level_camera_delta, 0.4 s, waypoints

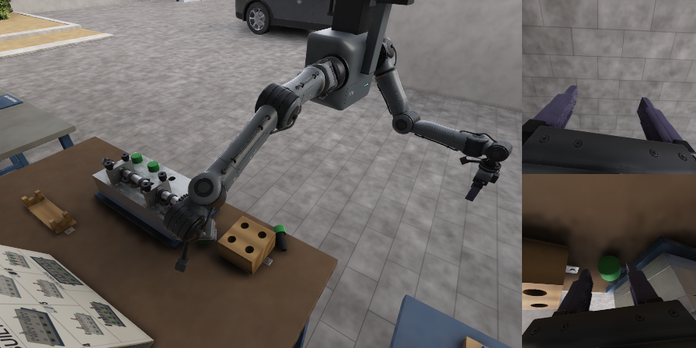R -158 624 519, 0 85 52, -100 0 1, 54. L 922 780 901, 0 100 0, 67 0 74, 94. Base. Camera 1526, 1 61 79, 100 -1 0

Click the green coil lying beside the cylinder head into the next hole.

R500520501499501499500 L500500500 B500500500
